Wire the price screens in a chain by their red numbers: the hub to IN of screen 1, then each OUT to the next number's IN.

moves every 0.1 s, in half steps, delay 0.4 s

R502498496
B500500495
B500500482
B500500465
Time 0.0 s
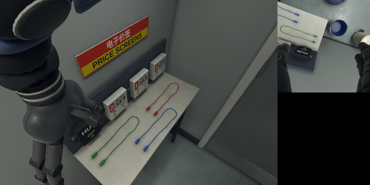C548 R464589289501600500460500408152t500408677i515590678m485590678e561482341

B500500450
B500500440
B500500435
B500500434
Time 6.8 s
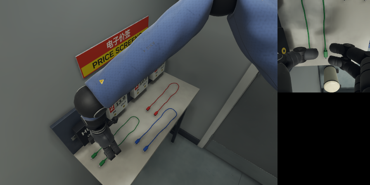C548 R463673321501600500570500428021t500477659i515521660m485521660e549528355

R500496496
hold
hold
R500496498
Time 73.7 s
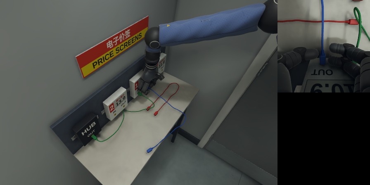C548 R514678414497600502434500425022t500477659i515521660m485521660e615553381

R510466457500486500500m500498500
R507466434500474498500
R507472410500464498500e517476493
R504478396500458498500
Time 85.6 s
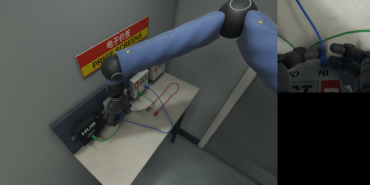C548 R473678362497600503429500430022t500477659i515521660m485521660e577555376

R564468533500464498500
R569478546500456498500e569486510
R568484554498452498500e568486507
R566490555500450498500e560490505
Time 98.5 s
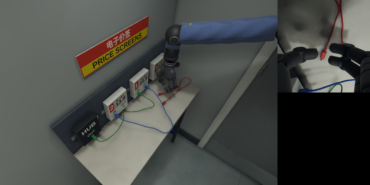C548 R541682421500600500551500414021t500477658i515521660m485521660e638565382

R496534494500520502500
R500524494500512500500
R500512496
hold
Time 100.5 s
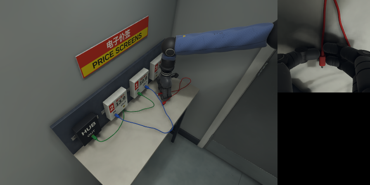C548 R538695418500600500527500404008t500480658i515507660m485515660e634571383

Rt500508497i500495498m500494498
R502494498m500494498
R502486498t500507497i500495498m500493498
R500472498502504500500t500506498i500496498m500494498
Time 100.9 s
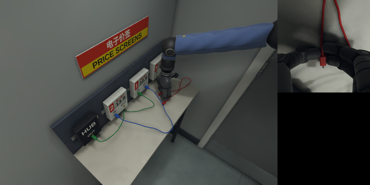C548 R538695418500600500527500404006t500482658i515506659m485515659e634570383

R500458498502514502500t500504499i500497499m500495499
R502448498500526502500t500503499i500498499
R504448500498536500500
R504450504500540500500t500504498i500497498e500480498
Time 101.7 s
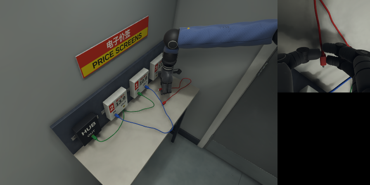C548 R539684418499600500506500400005t500483659i515505660m485515661e637568382

R519492536500542500500t500508496i500494497
R507502539500542502500
R491508539500542502500
R483508533502538500500
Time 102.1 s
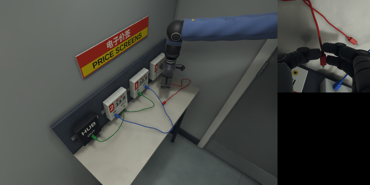C548 R542675422499600500473500404004t500484659i515505660m485515661e640562381

R480506522502530500500
R483502511502520500500e474502504
Rt500507496i500495497
Rt500504498i500497498m500494497
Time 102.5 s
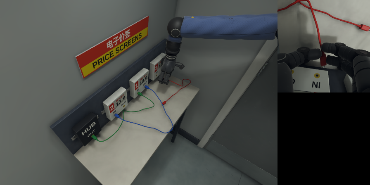C548 R542677431498600500445499417003t500484658i515504660m485515661e638564381

R502496498i500498499m500495498
hold
R498496500500502500500
R492496499500506500500
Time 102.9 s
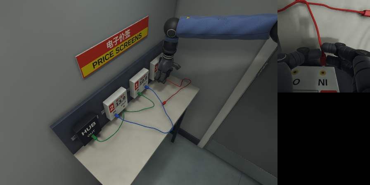C548 R540678434498600501435500424003t500484658i515504660m485515661e634565382

R490496501502508502500
R490494503502510502500
R492494503
R492496503500504500500
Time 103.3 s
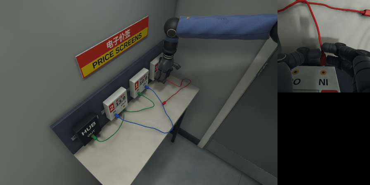C548 R540678434498600501435500424004t500483659i515505660m485515661e634565382

R492496503
R492496503500500500500
R492496501
R494496502
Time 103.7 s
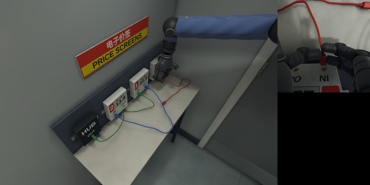C548 R537678436497600502430500429004t500483659i515505660m485515661e632565382

R496496502i500497498m500494497
R496496502t500505498i500496498
Rt500506497m500493496
Ri500495497m500492496
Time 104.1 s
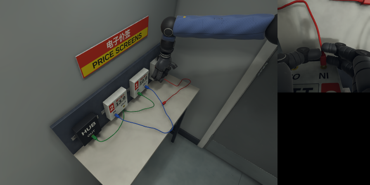C548 R536678437498600502430499429004t500483659i515505660m485515661e630565383

Rt500508496
R496496500t500512494i500492495m500489494
R492496501500502500500t500515491i500489493m500485492
R488496505500504500500t500515491
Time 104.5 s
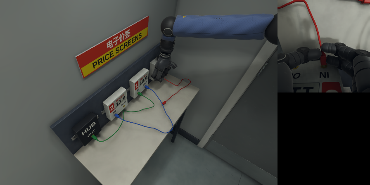C548 R535678437498600502430499429004t500483659i515504660m485515661e629565383

R488496505500506498500
R485494507
R483496509
R485496507
R487494507
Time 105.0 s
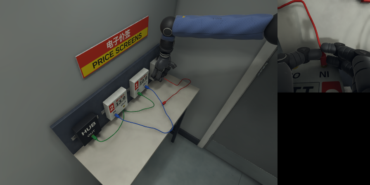C548 R535678438498600502428499430002t500485658i515503659m485515661e628565383

R487494509
hold
R489494507498500500500
R494494504
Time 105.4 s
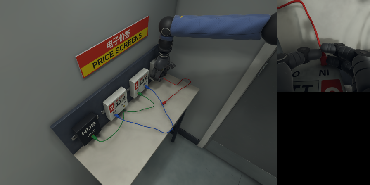C548 R534678438498600502427500431002t500485658i515503659m485515661e627566383

R496494500
R498494498
R498494498
R498494498
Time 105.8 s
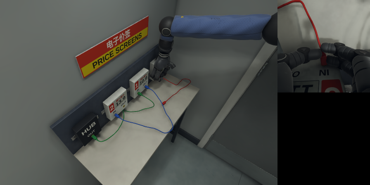C548 R534678438498600502427500431002t500485658i515503659m485515661e627566383

hold
hold
Rt500513492i500492494m500487493
Rt500505496i500503498m500494496
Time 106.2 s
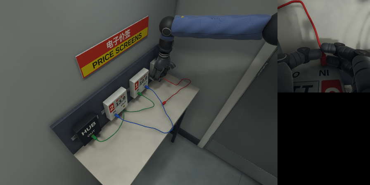C548 R534678438498600502427499431002t500485658i515503659m485515661e627566383

Rt500496500i500514501m500503499
Rt500493501i500517501m500506499
Rt500493501i500515501m500506499
Rt500495501i500508501
Rt500498500i500503500m500503500
hold
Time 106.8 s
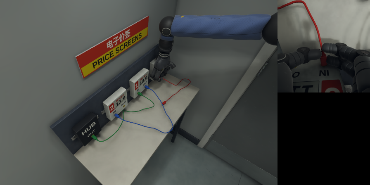C548 R534678438498600501427499431004t500484658i515506659m485516661e627566383

R502490494t500501500e494494500
R505480490e498484498
R509472485500496500500m500499500e504476496
R512470477500486500500i500499500e510472495
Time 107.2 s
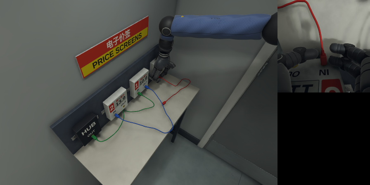C548 R534678438498600501427499431022t500477659i515521660m485522660e627566383

R512470471500474498500
R511474467500464498500
R511480465500456500500
R509484463498452500500
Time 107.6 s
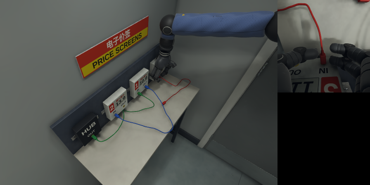C548 R535675437498600501428499431022t500477659i515522660m485523660e629562382

R507486460498452498500
R503490458500452498500e508490497
R504494456500450500500e508490497
R503496458500450500500
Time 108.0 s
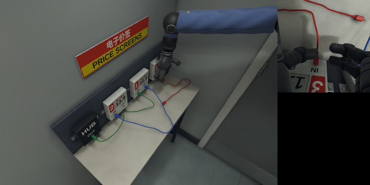C548 R537670430498600501448500415021t500478659i515521660m485522660e634557381

R505500458500450498500
R505504458500450498500
R503508460500452500500
R503512462500452500500
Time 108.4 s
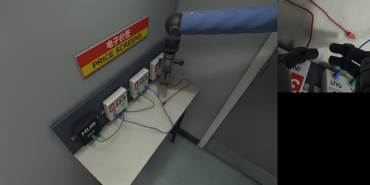C548 R539668422498600500483500401021t500478659i515521660m485522660e637555380

R505514462498450498500e500498500
R505518464500450498500e498506502
R503522468500452500500e506518502
R504528472500456500500
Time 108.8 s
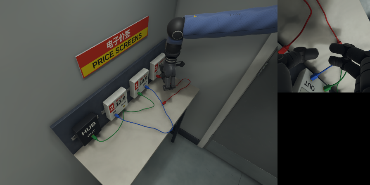C548 R540670414499600500520500402021t500478659i515521660m485522660e640554379

R504526478500462500500
R502524480500470500500
R501516486500480500500
R501504492
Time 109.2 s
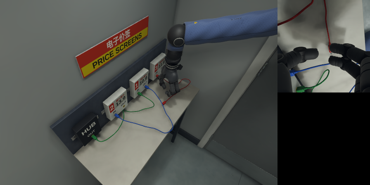C548 R541674407500600500555500416021t500478659i515521660m485522660e641555379

hold
hold
hold
R500508496
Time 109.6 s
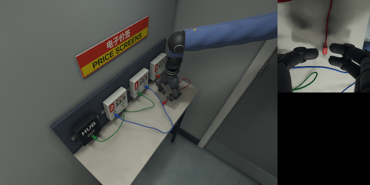C548 R541680403500600500572500431021t500478659i515521660m485522660e641557380

R503522492500502500500
R503536492500504500500
R501544492502504500500
R501546492502504500500e490520505
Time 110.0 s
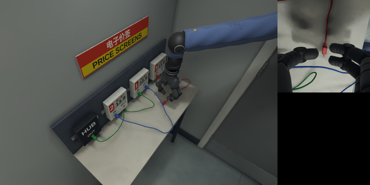C548 R541680403500600499573500431021t500478659i515521660m485522660e641557380

R500544494e488518505
R500530496500502500500
R500514496
R500502496
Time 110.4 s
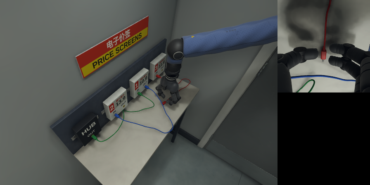C548 R541689402500600500571500430021t500478659i515521660m485522660e640561381

hold
Ri500501501
Rm500499501
R500502496t500503501i500497501m500496501
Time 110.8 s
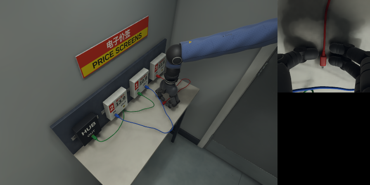C548 R541695401500600500570500429020t500478658i515520660m485521659e638563381

Rt500504501i500496501
Rt500504500i500495500m500495500
Rt500504500i500495500m500495500
Ri500495500m500495500
Rt500498500m500501500
Ri500496500
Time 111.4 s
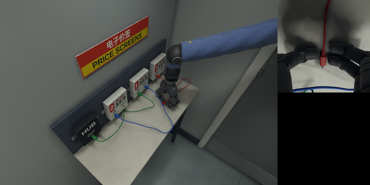C548 R541695401500600500570500429016t500480659i515518660m485519660e638563381

Ri500496500
Ri500496501m500501501
Ri500496501
Ri500496501m500501501
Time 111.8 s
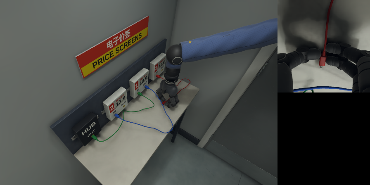C548 R541695401500600500570500429009t500483658i515513660m485515660e638563381

Ri500496501
Ri500496501
Rt500501501i500501501
Rt500504499i500499499m500498500
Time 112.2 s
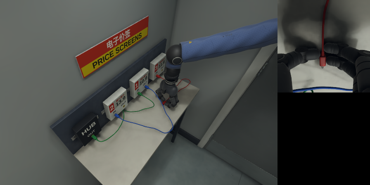C548 R541695401500600500570500429009t500481658i515509659m485516659e638563381

Rt500507498i500497498m500496499
R500500496t500508497i500496498m500494498
R500492496
R500482496i500495498m500494498
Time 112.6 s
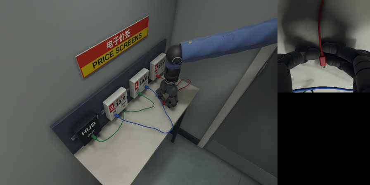C548 R541695401500600500570500429007t500481658i515505659m485516659e638563381

R500460496i500496498m500494498
R500440496500502500500t500503499i500498499m500496499
R500424498500510500500e513472493
R498418494500520500500e509470493
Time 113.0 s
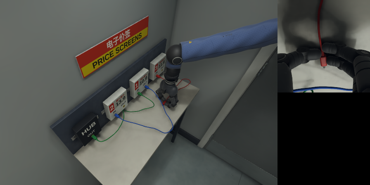C548 R541695401500600500570500429004t500484658i515505659m485516659e638563381

R478428478500530500500t500504498i500497499
R459448459498540500500t500505498m500495498
R444468445498546500500i500496498m500494497
R439484439500550500500t500506497
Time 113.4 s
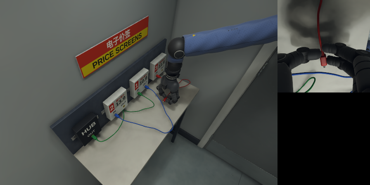C548 R542684401500600500568500427004t500484658i515505659m485516660e641559380

R437492437500552500500t500507497i500495497m500493497e443498507
R439494437498552500500e441494505
R439498437498552502500
R435500439500552502500m500492497
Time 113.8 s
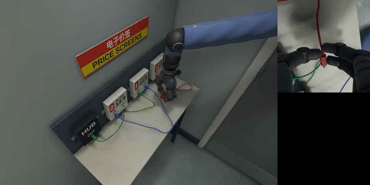C548 R534672394499600500545500411004t500484658i515505660m485516660e638555380

R432502444500552502500
R428504450500552502500i500495497e430508502
R425510460498552502500e426510500
R422510470500552502500e424510498
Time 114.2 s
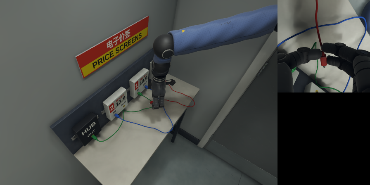C548 R522672383500600500512500401003t500484658i515505660m485516660e625554381

R429514488500550502500e424494492
R437514505500544502500e437490491
R455510512500534502500e456502494
R475508512502526502500
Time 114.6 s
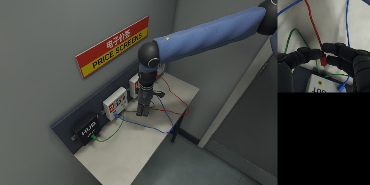C548 R505673371499600501469500405003t500484658i515504659m485516661e609555381

R489502507502514502500i500495498m500493497
Rt500504498i500497499m500495498
Rt500503499i500498499
hold
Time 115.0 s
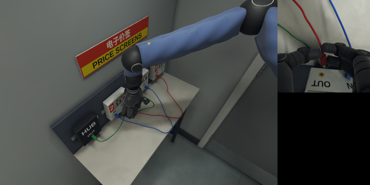C548 R492677371499600501440500420003t500484658i515504659m485516661e595554380

R498498498500502500500
R494498498500508502500
R490498499502514502500
R490496499502516502500
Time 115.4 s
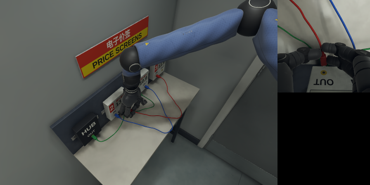C548 R490678372498600501435500424004t500484659i515504660m485516661e594555380

R490496499500516502500
R490496503500510500500
R492496505
R492496503
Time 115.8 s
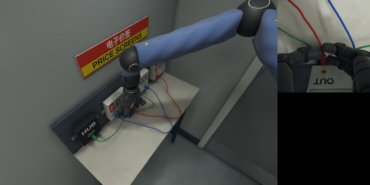C548 R489678372497600502431500428004t500484659i515505660m485516661e593556380

R494498502
R494496504
R494496504
Rt500504498i500497499
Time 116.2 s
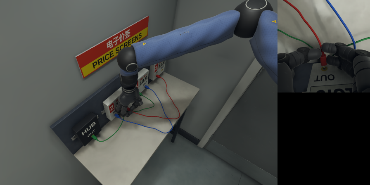C548 R487678373497600502425499433004t500484659i515505660m485516661e591556380

Rt500505497i500497498
Rt500506497i500496498m500494497
R498496500t500507497
Ri500495498m500493497
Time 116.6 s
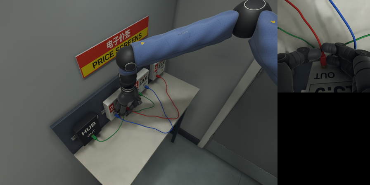C548 R486678374497600502425499433004t500484659i515504660m485515661e590556379

Rt500508496i500495497m500492496
Ri500494497
R496498500502498502500t500513492i500491494m500488494
R494498502502494502500t500515491i500489493m500486493
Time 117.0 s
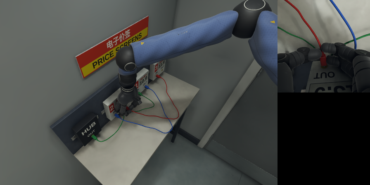C548 R485678374497600502425499433003t500484659i515504660m485515661e590557379

R492496505502492502500
R490496505504492502500
R487496507502494502500
R488496505
R488496505
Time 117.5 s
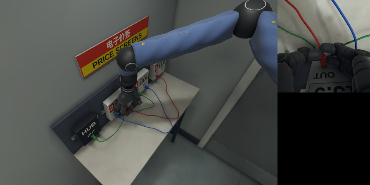C548 R485678375496600503427499431001t500485658i515502659m485515660e591557380

R487496507
hold
hold
R490496503
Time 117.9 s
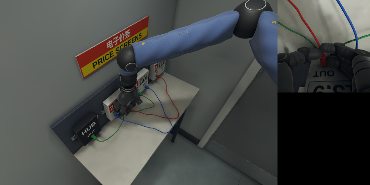C548 R484678376495600504429499429001t500485658i515502659m485514660e591557380

R494496502
R498496498e496494498
R500496496e496492498
Re498500500
hold
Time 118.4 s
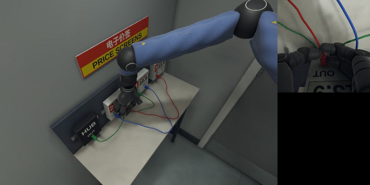C548 R484678376495600504429499429001t500485658i515502659m485514660e591557380

hold
Rt500513493i500492495m500488494
Rt500502499i500507503m500500501
R500494496t500484508i500527509m500517507
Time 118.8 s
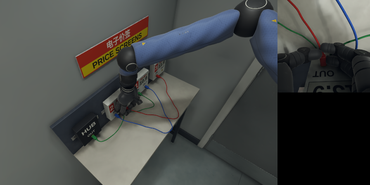C548 R484678375495600504429499429001t500485658i515502659m485514660e591556379

Rt500474509i500534510m500526508
Rt500474507i500531506m500524506
R500498498t500486502i500517502
Rt500496501m500512502
Rm500512502
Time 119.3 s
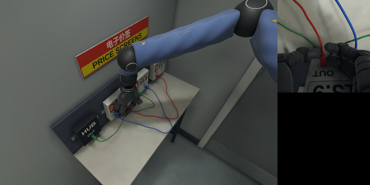C548 R484678375495600504429499429020t500477663i515517665m485523665e591555379

R496496494m500512502
R496494494m500513501
R498488494m500513501
R501480492500498498500m500514501
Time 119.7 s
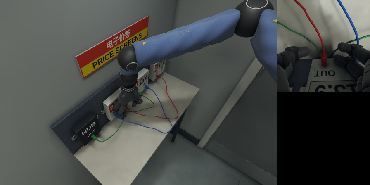C548 R485678376495600504429499429056t500458667i515540669m485534668e592555379

R507468489500496498500
R517452487500496496500m500502500
R529436486498496498500m500494499
R543422483498496498500m500492499
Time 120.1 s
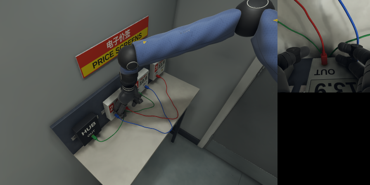C548 R485676376495600503430499429060t500458668i515540669m485541669e592555379

R554416480498496498500e552460496
R560414481498496496500m500497500e557458495
R562416479498496496500e559462493
R564418481498496496500e561466493
